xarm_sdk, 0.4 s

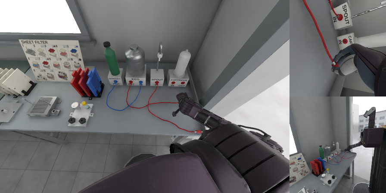R 363 -395 873, 1 -49 -87, 99 -10 6, 11, tips 12 27 104, 21 49 105, 5 51 105, -8 34 49, -18 34 45. Base. Head -22 56. Camera 115 -30 1485, 52 -21 -83, -38 -93 0
arm.set_servo_cartesian([362.9, -395.3, 873.1, 175.8, 29.1, 82.3])
arm.set_gripper_position(112)
arm.move_thumb(12.3, 26.8, 104.2)
arm.move_index(20.8, 49.3, 105.5)
arm.move_middle(4.7, 50.6, 105.2)
arm.move_ring(-8.2, 34.2, 49.3)
arm.move_little(-18.0, 33.5, 44.5)
base.move(0.0, 0.0, 0.0)
head.move(-22.1, 56.3)

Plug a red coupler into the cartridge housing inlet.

arm.set_servo_cartesian([376.1, -392.1, 896.0, 184.3, 32.0, 103.3])
arm.set_gripper_position(0)
arm.move_thumb(13.3, 40.2, 100.0)
arm.move_index(19.0, 42.0, 103.1)
arm.move_middle(4.4, 42.6, 101.9)
arm.move_ring(-8.2, 35.2, 47.9)
arm.move_little(-17.9, 34.3, 43.5)
base.move(-0.1, 0.0, 0.0)
